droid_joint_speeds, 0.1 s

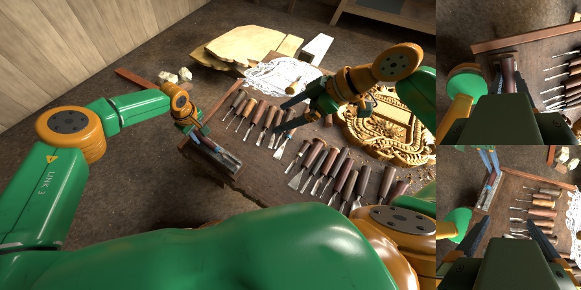R joints 39 80 -25 110 103 -79 -30, 370 -238 805, 29 43 -86, 82 -57 -1, 80. L joints 86 4 -112 59 102 -58 92, 440 -9 660, 9 -19 -98, 63 -75 20, 26. Torso joints 615. Camera 118 -14 1166, 48 -9 -87, -18 -98 0

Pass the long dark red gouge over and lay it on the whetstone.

[-0.01, 0.01, 0.00, 0.01, 0.01, 0.01, 0.00, 0.01, 0.00, 0.00, 0.00, 0.00, 0.00, 0.00, 0.00, 0.48, 0.000]
